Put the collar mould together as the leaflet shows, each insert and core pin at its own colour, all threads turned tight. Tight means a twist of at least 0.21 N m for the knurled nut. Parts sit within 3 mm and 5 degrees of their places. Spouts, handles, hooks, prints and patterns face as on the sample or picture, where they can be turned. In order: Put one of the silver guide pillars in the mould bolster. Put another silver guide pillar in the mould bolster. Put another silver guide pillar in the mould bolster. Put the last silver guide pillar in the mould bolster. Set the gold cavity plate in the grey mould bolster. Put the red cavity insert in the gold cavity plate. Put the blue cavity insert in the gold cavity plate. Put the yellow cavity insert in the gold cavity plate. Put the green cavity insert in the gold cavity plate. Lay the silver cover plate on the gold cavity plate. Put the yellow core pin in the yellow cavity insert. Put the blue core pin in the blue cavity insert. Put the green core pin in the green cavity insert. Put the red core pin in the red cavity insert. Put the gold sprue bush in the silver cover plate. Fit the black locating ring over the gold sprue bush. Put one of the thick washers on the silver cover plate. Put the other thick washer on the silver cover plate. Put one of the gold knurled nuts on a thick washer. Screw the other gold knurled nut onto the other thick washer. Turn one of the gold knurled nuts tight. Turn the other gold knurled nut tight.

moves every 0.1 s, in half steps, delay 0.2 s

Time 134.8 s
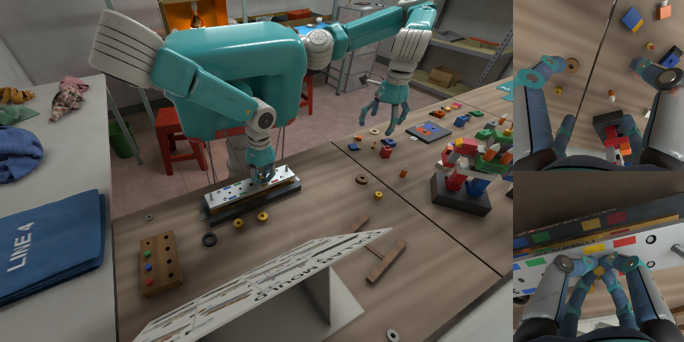C543 R499622377502600498584497446008t500490622i510500622m500512622r489500622e445525355 L591594406500600500499500600094t500554623i554500623m500446623r446500623e622536471

Rt500500501i499500500m500499500r501500500
Rt500499500i501500500m500501500r499500500
Rt500498500i502500500m500502500r498500500
Rt500496499i503500499m500503499r497500499
Rt500492500i508500500m500507500r493500500
Rt500491500i508500500r493500500
R498498500t500491501i506500501r495500501
Rt500493501
Rt500495501
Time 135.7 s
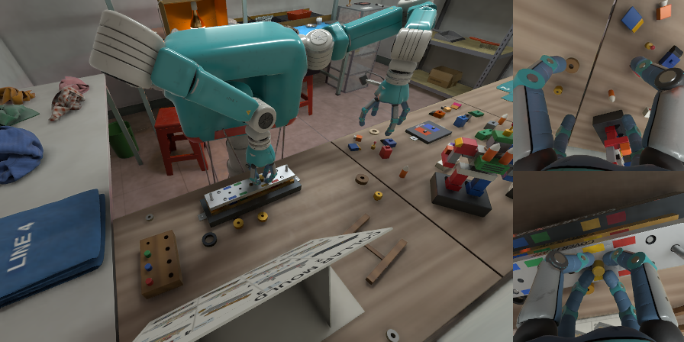C543 R499622377503600498584497446020t500484622i516500622m500517623r483500622e445525355 L591594406500600500499500600094t500554623i554500623m500446623r446500623e622536471

R498488502t500498501i498500500m500498500r501500500
R498470500t500507498i489500496m500488495r510500496
R483456485t500515494i481500490m500480490r519500490
R455458459t500517492i479500488m500479488r521500488e437470492
R434468440t500496503i510500504m500510504r491500504
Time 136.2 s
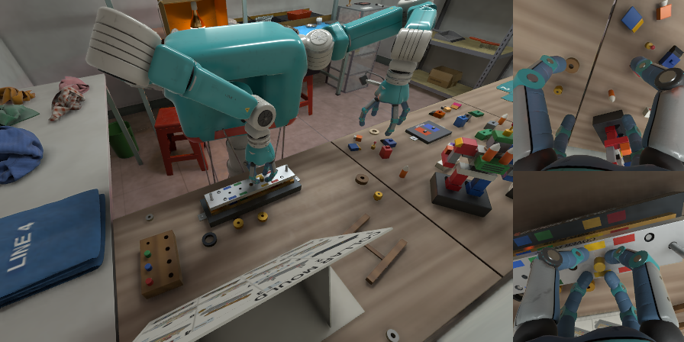C543 R499619377503600498584497446026t500478623i517500622m500518622r482500622e444523356 L591594406500600500499500600094t500554623i554500623m500446623r446500623e622536471

R425480431t500490505
R423490427
R421494427500502502500
R421498427e414506498
R421498427i501500500e418506503
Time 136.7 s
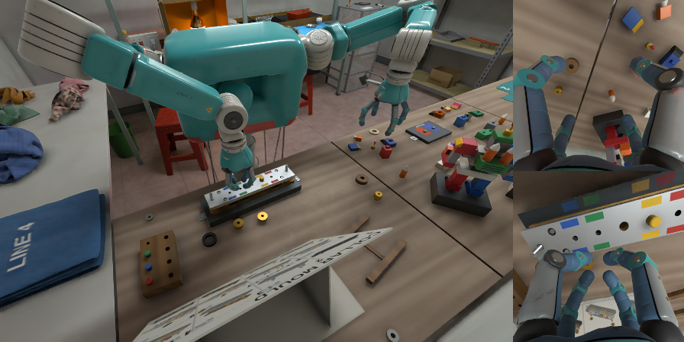C543 R482612360503600498584497446024t500481623i518500623m500518622r482500623e421519352 L591594406500600500499500600094t500554623i554500623m500446623r446500623e622536471

R421498427e420512505
R421498427502500502500e426516507
R423498427e435514510
R423498427e443514512
R423498427e449516511
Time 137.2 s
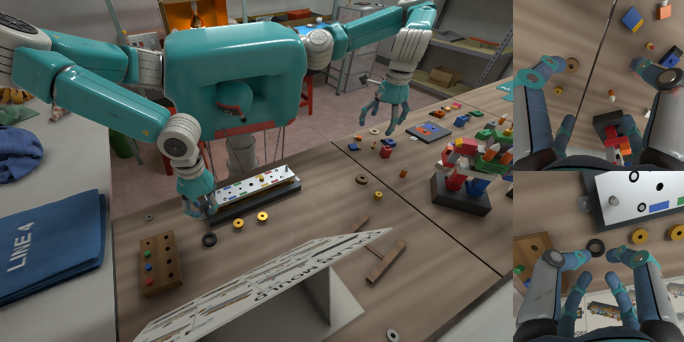C543 R461612342502600499584498445028t500479623i521500623m500520623r480500623e398522352 L591593406500600500499500600094t500554623i554500623m500446623r446500623e622535472

R421502425e457516511
R423512429500502502500e466522506
R432522434
R449530451
R472534476
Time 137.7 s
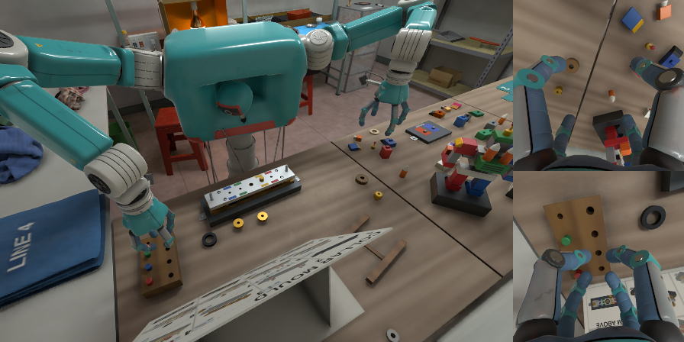C543 R439613321501600500584499445028t500479623i521500623m500521623r480500623e384527355 L591594406500600500499500600094t500554623i554500623m500446623r446500623e622536471

R492526493
R500510500
R500500500
hold
hold
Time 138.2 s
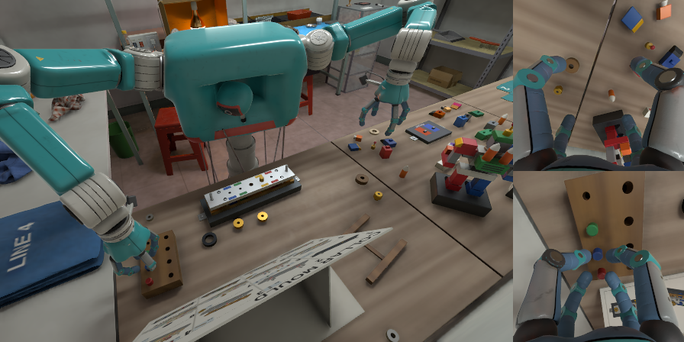C543 R430621312500600500583500445028t500479623i521500623m500521623r480500623e382533354 L591594406500600500499500600094t500554623i554500623m500446623r446500623e622536471

R498508502
R498520502
R498524502498500502500
R500520500
R500516502
R500512502
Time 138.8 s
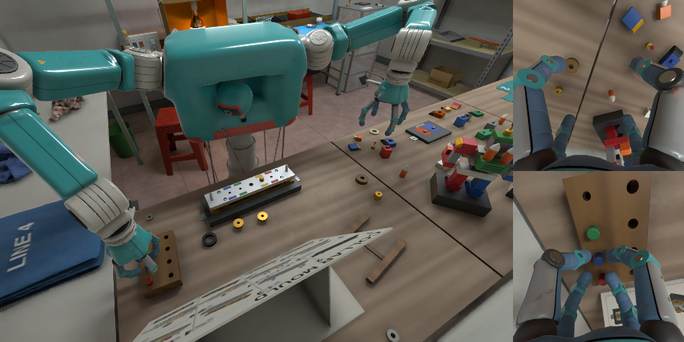C543 R429625312499600500583500445028t500479623i521500623m500521623r480500623e383534353 L591594406500600500499500600094t500554623i554500623m500446623r446500623e622536471

R500506502
hold
R498498500
hold
Rt500504500i496500500m500496500r504500500
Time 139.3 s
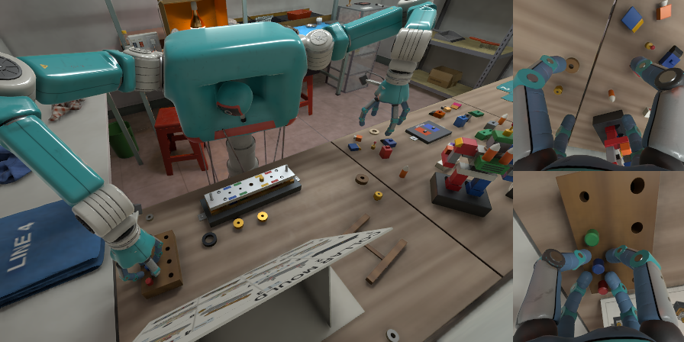C543 R430628312499600499583501445028t500479623i521500623m500521623r480500623e384536352 L591594406500600500499500600094t500554623i554500623m500446623r446500623e622536471

Ri495500500m500495500r505500500
Rt500504500i495500500m500495500r505500500
Rt500504500i495500500m500495500r506500500
Rt500504500i495500500m500495500r506500500
Rt500504500i495500500m500495500r506500500
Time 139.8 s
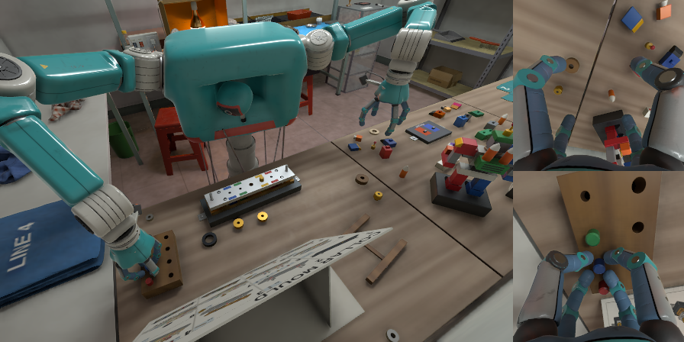C543 R429628312499600499583501445020t500483623i517500623m500517623r484500623e384536352 L591594406500600500499500600094t500554623i554500623m500446623r446500623e622536471

Rt500504501i494500500m500494500
Rt500504500i499500499r501500499
R500498502t500505497i490500495m500491495r510500495
Rt500511492i481500488m500482488r520500488
R500496502t500516489i475500483m500476482r526500483
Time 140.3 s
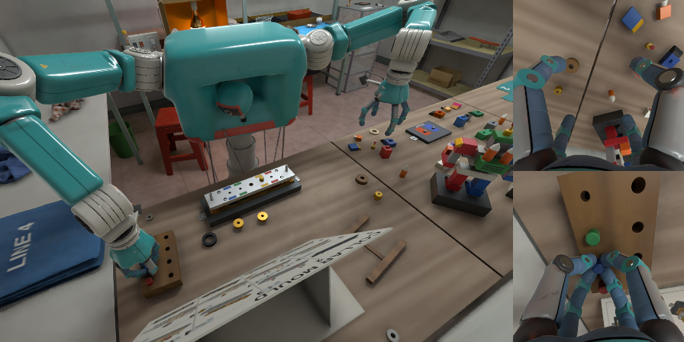C543 R429628312499600499583501445011t500488624i513500624m500512625r488500624e384536352 L591594406500600500499500600094t500554623i554500623m500446623r446500623e622536471

R500480502m500477484r524500484e500486504
R500460502t500515491i476500484m500478485e497476508
R500448502e495474510
R507444508
R524444531
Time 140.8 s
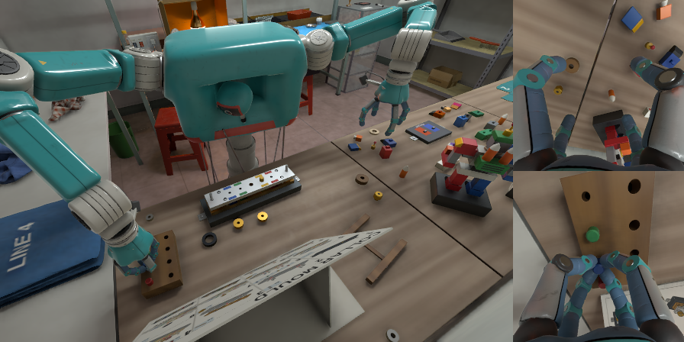C543 R430624312499600499583500445008t500489622i512500623m500510623r490500623e383533353 L591593406500600500499500600094t500554623i554500623m500446623r446500623e622536471

R544446555
R559460570
R567474578
R569486582502500500500e538472496
R567490582
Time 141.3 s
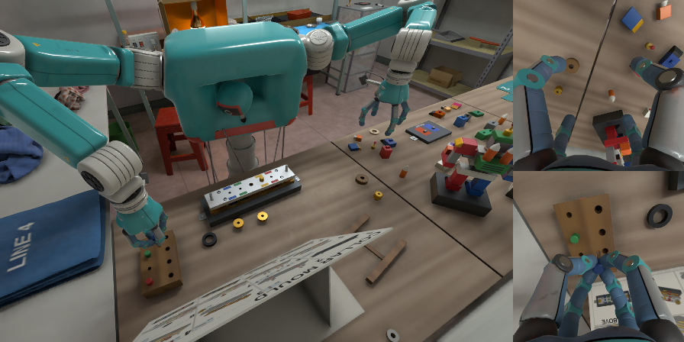C543 R439611323499600499583500445008t500489622i512500623m500510623r490500623e384525356 L591594407500600500499500600094t500554623i554500623m500446623r446500623e622536471

R567492582
R567494582
R567496582
R567498580e574482493
R565502576e580482497
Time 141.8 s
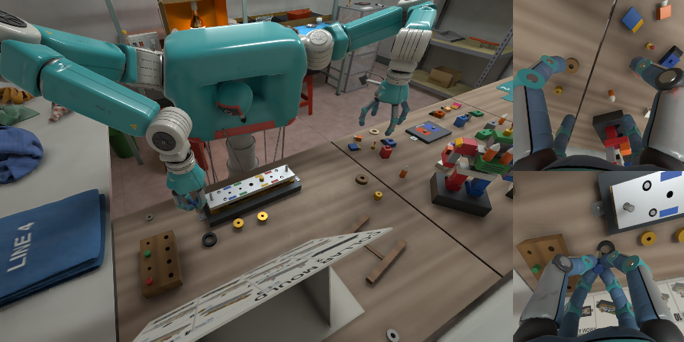C543 R458609345499600499583500445008t500489622i512500623m500510623r490500623e397519354 L591594406500600500499500600094t500554623i554500623m500446623r446500623e622536471

R559506570502500500500
R539516550
R520520525
R507514510
hold
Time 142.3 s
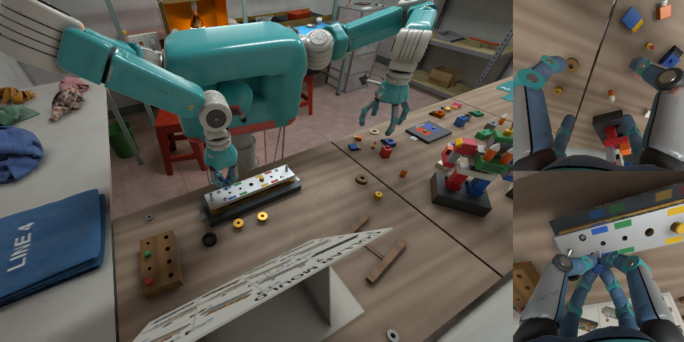C543 R474611364499600500583501445008t500489622i512500623m500510623r490500623e416517353 L591594406500600500499500600094t500554623i554500623m500446623r446500623e622536471

hold
Rt500515490i476499484m501479486r523499484
Ri476499484r523499484
R498504500498498500500i476499484m501479486r523499484
R498512502496498500500i476499485m501479486r523499485
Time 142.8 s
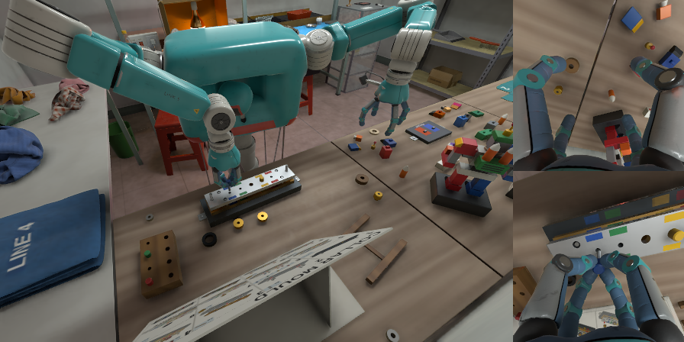C543 R475613365500600500583501445008t500489622i512500623m500510623r490500623e418518352 L591594406500600500499500600094t500554623i554500623m500446623r446500623e622536471

R498516502i476499485m501479486r523499485
R500518500i476498484m501479486r523498485
R500520500i476498484m501479486r523498485
R500520502i476498484m501479486r522498485
R500518502i476498484m501479486r522498485
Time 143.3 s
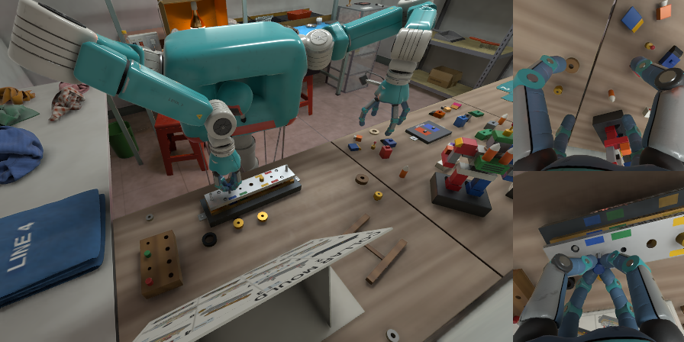C543 R475618365499600499584500446008t500489622i512500623m500510623r490500623e420520351 L591594406500600500499500600094t500554623i554500623m500446623r446500623e622536471

R498514500i476498484m501479486r522498485
R498506500i476498484m501479486r523498485
R500500502i476498484m501479486r523498485
Ri476498484m501479486r522498485
Ri476498484m501479486r522498485
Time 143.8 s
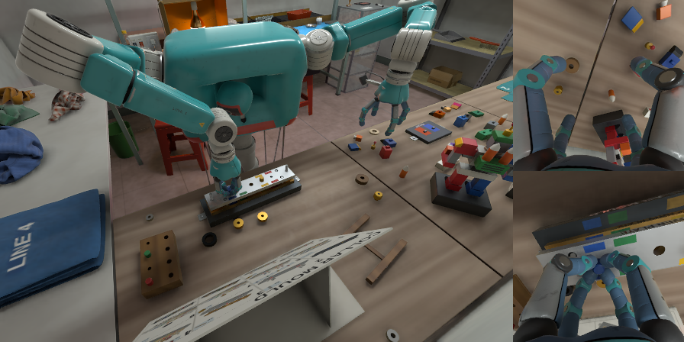C543 R475622365499600499584500446008t500489622i512500623m500510623r490500623e421523350 L591594406500600500499500600094t500554623i554500623m500446623r446500623e622536471

Rt500512493i481498489m501484490r518498489
Rt500504498i493499497m500494497r506499497
Rt500499500i501500500m500501500r499500500
Rt500498500i502500500m500502500r498500500
Rt500497500i503500500m500503500r497500500
Rt500496500i504500500m500504500r496500500
Rt500493500i507500500m500508500r491500500
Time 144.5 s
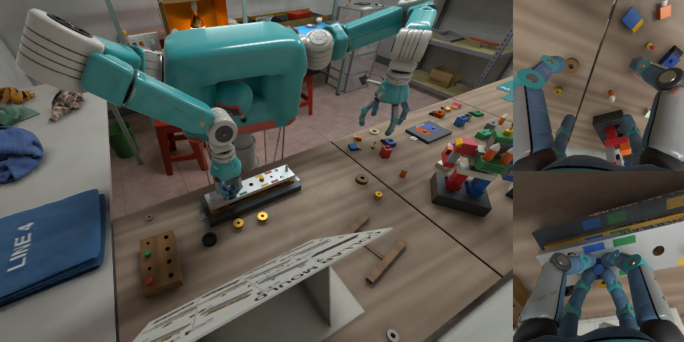C543 R475622365499600499584500446012t500487623i514500623m500512623r488500623e422523350 L591594406500600500499500600094t500554623i554500623m500446623r446500623e622536471

Rt500495500r493500500
Ri504500500
Rt500499501
R500494500
R498478500
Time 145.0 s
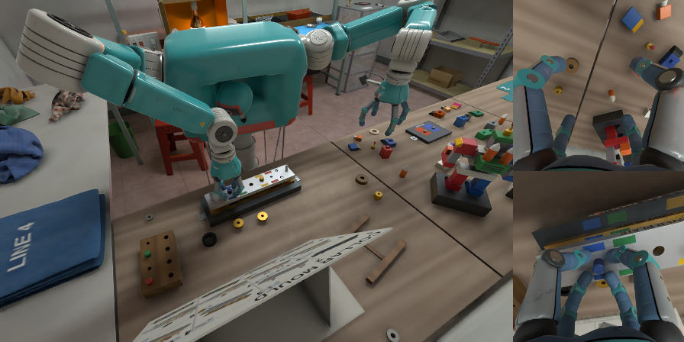C543 R475622365499600499584500446027t500480623i520500623m500520623r480500623e422523350 L591594406500600500499500600094t500554623i554500623m500446623r446500623e622536471

R494460496e485470513
R475450478e455470513
R451452455500498500500e423480511
R432466440500496500500
R424480433500496500500
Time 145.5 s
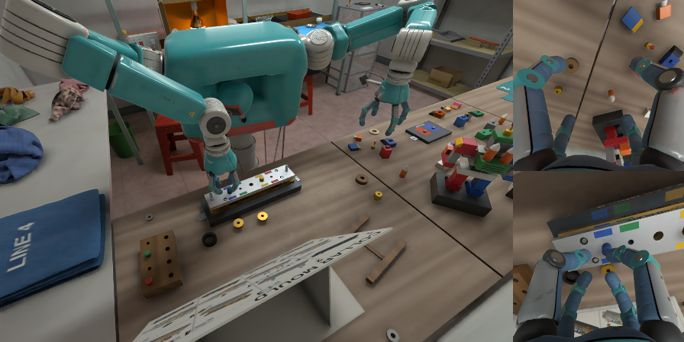C543 R473615362499600498584500446028t500479623i521500623m500521623r480500623e416518352 L591594407500600500499500600094t500554623i554500623m500446623r446500623e622536471

R423490429500496500500
R421496429500496500500
R421498429500496500500e431514518
R423500431e441514518
R423504431500496500500e449518515
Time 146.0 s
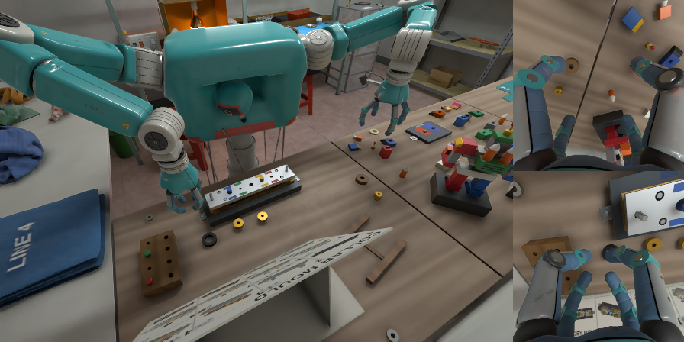C543 R450610342500600499586500449028t500479623i521500623m500521623r480500623e391520356 L591594406500600500499500600094t500554623i554500623m500446623r446500623e622536471

R423512431e457522513
R432526436500496500500e470528504
R443538448500496500500e482530497
R466540468500498500500e495524492
R485536489
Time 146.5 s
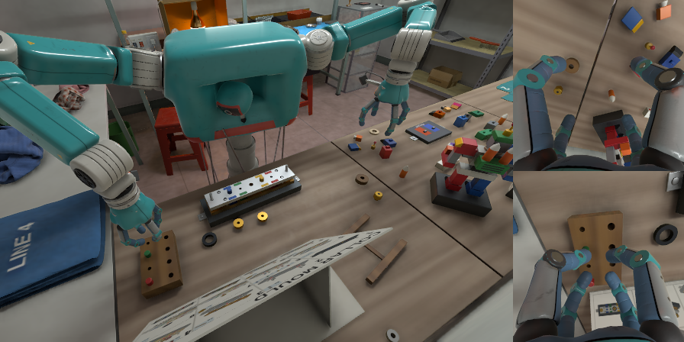C543 R429615324500600500588500452028t500479623i521500623m500521623r480500623e378525359 L591593406500600500499500600094t500554623i554500623m500446623r446500623e622536471

R498520498
hold
hold
hold
hold
R502514502
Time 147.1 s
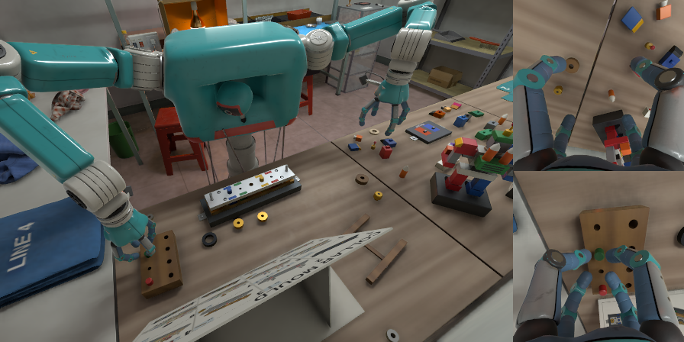C543 R426621321500600500588500452028t500479623i521500623m500521623r480500623e377530358 L591594406500600500499500600094t500554623i554500623m500446623r446500623e622536471

R502530504498500502500
R502530502
R500520502
R500510502
hold
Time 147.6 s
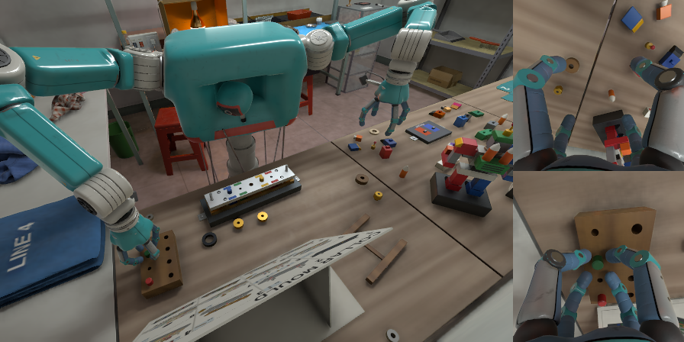C543 R427626321499600500588501452028t500479623i521500623m500521623r480500623e379532356 L591594406500600500499500600094t500554623i554500623m500446623r446500623e622536471

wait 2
Rt500506500i495500500m500495500r505500500
hold
Rt500506500i495500500m500495500r505500500
Rt500506500i494500500m500495500r506500500
Rt500506500i494500500m500495500r506500500
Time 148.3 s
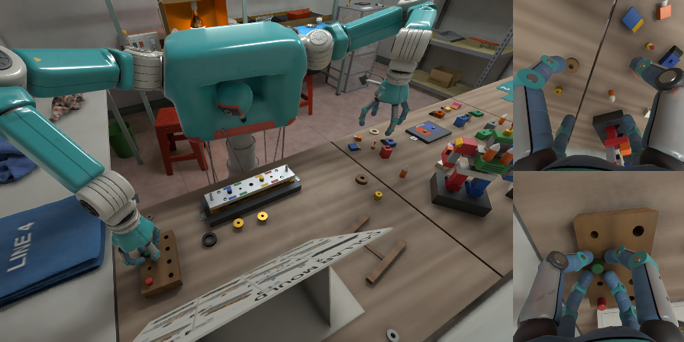C543 R427628321499600500588501452023t500482624i519500623m500519623r481500623e379533355 L591594406500600500499500600094t500554623i554500623m500446623r446500623e622536471

Ri494500500m500495500r506500500
Rt500501499m500495499r502500499
Rt500508496i491500495m500491495r510500494
Rt500514492i483500489m500483490r519500489
Rr518500489
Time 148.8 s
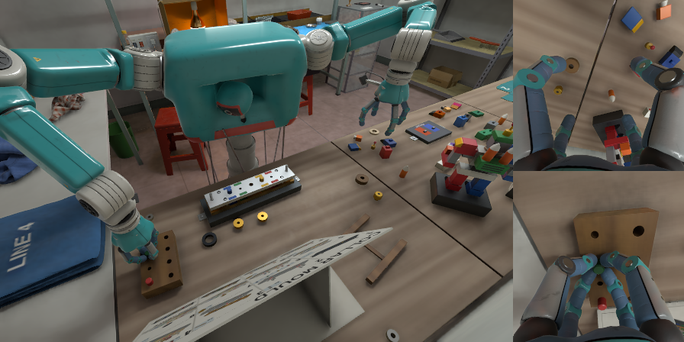C543 R427628321499600500588501452011t500488624i512500624m500513624r487500624e379533355 L591594406500600500499500600094t500554623i554500623m500446623r446500623e622536471

R500488500
R500472500
R500456502
R500448502m500484490
R511440509e495470514
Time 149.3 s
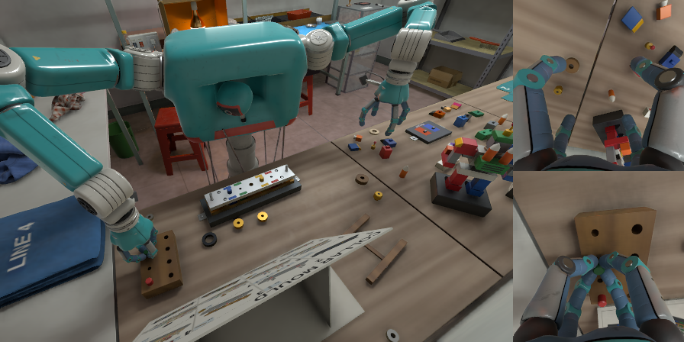C543 R427626321499600500588501452009t500490623i510500623m500512623r488500623e379532356 L591594406500600500499500600094t500554623i554500623m500446623r446500623e622536471

R528434526e503462514
R545438543500498500500e513464509
R562454556
R570472564
R576484567
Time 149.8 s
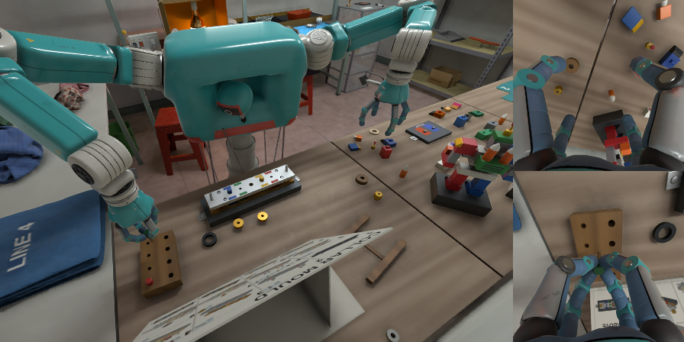C543 R431611324499600499588500452009t500490623i510500623m500512623r488500623e378523360 L591594406500600500499500600094t500554623i554500623m500446623r446500623e622535471

R576492567e559480484
R576496567502498500500e567480484
R577498569e571484483
R577498569e575486485
R576500567e581488489
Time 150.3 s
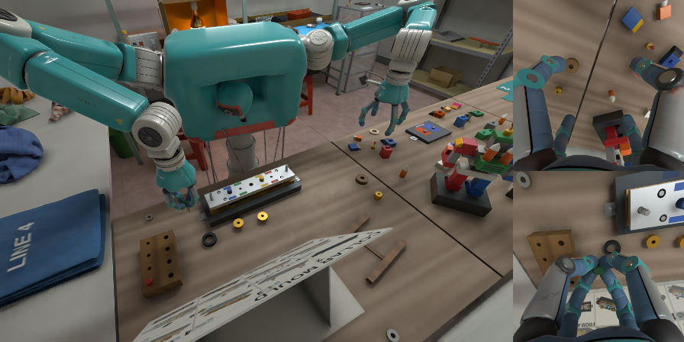C543 R454606344499600500589501454009t500490623i510500623m500512622r488500623e392517356 L591594406500600500499500600094t500554623i554500623m500446623r446500623e622536471

R576502567e584492493
R572506565e586496496
R568512562e586502500
R553520547e570508499
R530526526e544514497
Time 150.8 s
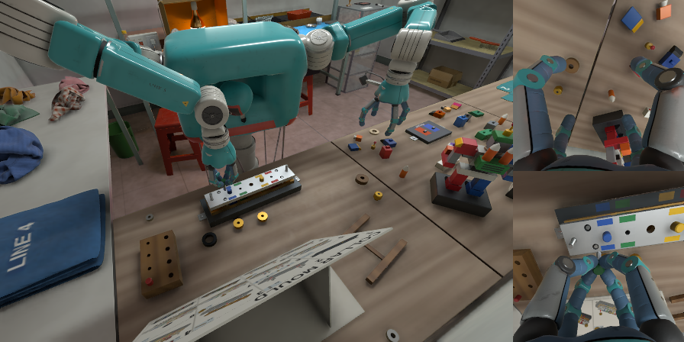C543 R475607362499600500589501454009t500490623i510500623m500512622r488500623e416515354 L591594406500600500499500600094t500554623i554500623m500446623r446500623e622535471

R511522511e522512497
Re506506498
hold
hold
R498504500500498498500
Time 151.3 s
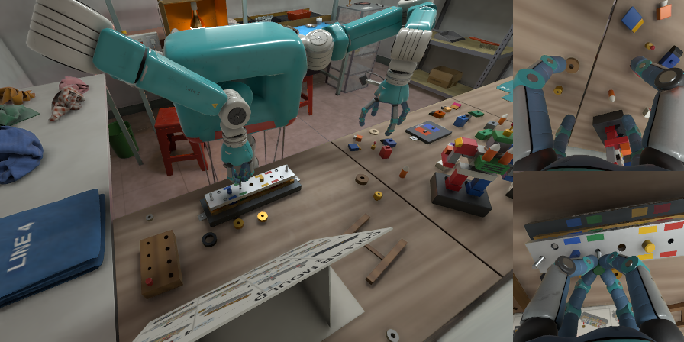C543 R483613369499600500589500454009t500490623i510500623m500512622r488500623e427517354 L591594406500600500499500600094t500554623i554500623m500446623r446500623e622536471

R496510500498498498500i485499491m499484491r517499490
R496512502
R498514502498500500500
R500516502t500513492i485499491m499485491r517499490
R500516502i485499491m499485491r517499490
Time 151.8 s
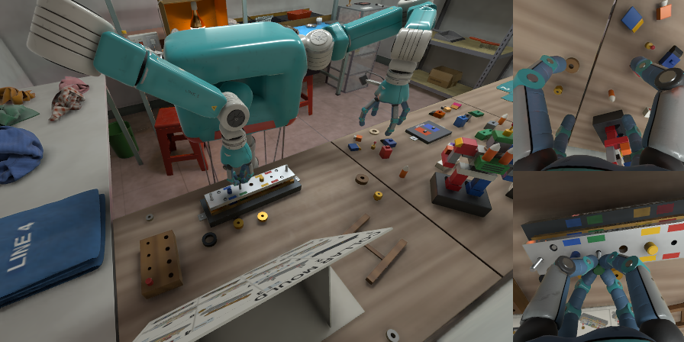C543 R483615369501600499589499455009t500490623i510500623m500512622r488500623e427518353 L591594406500600500499500600094t500554623i554500623m500446623r446500623e622536471

R500516500i485499491m499484491r517499490
R500518500i485499491m499484491r517499490
R498516502i485499491m499484491r517499490
R500510502i485499491m499484491r517499490
Ri485499491m499484491r517499490
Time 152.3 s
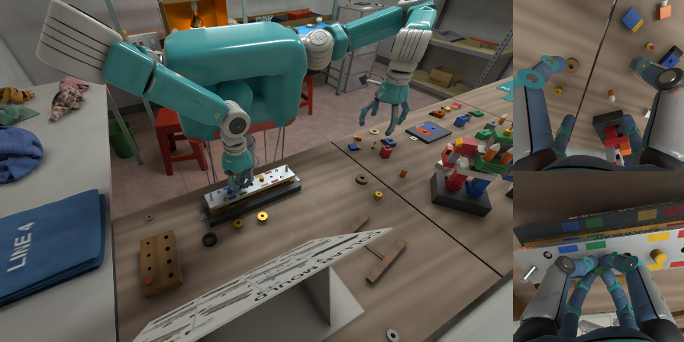C543 R483620369500600499589499455008t500490623i510500623m500512623r488500623e430521352 L591594406500600500499500600094t500554623i554500623m500446623r446500623e622536471

R500500500i484499490m499483490r518499489
Rt500514491i482499489m499481488r521499487
Rt500516490i480499487m499479486r523499485
Rt500513492i484499490m499483490r518499489
Rt500504498i494500497m500494497r507500497
Rt500499500i501500500m500501500r499500500
Rt500498500i502500500m500502500r498500500
Rt500497500i503500500m500503500r497500500
Rt500496500i504500500m500504500r496500500
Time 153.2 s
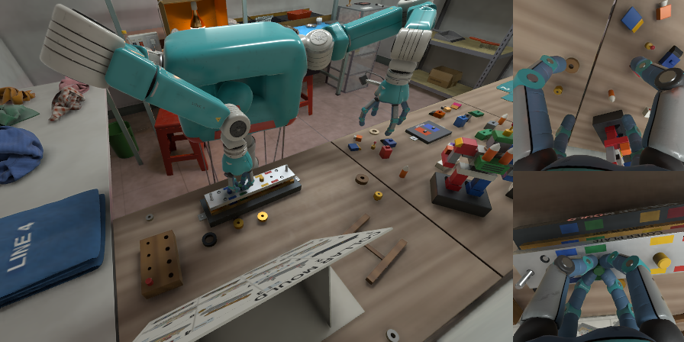C543 R483622369501600498589499455010t500489623i511500623m500513623r488500623e430522352 L591594406500600500499500600094t500554623i554500623m500446623r446500623e622536471

Rt500490500i508500500m500508500r491500500
Rt500489500m500506500r490500500
Rt500490500r491500500
Rt500494500r497500500
R500494502i501500500
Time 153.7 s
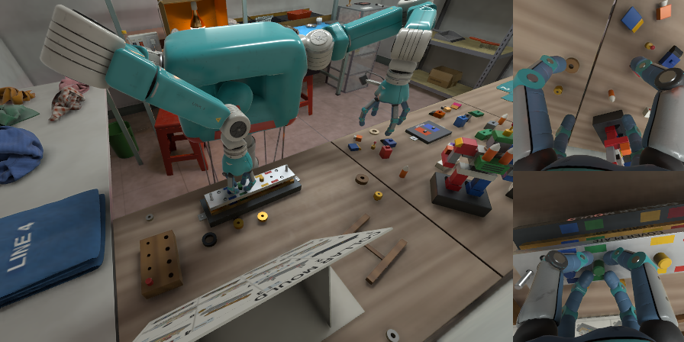C543 R483622369500600498589499455026t500481623i518500623m500520622r481500623e430522352 L591594406500600500499500600094t500554623i554500623m500446623r446500623e622536471

R498478500t500507498i491500497m500491497r511500497e494482506
R494460494t500515494i481500491m500482491r519500491
R476456467t500518492i477500487m500478488r523500488
R454462439t500497502i505500502m500504502r497500502
R441474424i515500507m500513507r487500507
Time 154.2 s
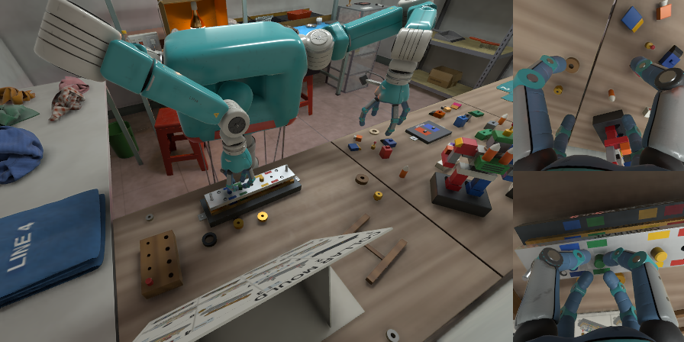C543 R482618368501600498589499455018t500482621i513500620m500514620r485500620e428519353 L591593406500600500499500600094t500554623i554500623m500446623r446500623e622535471

R437486418
R434494416t500496502e424512501
R434496414500500500500e432512504
R434496414e440516504
R436498414e446520503
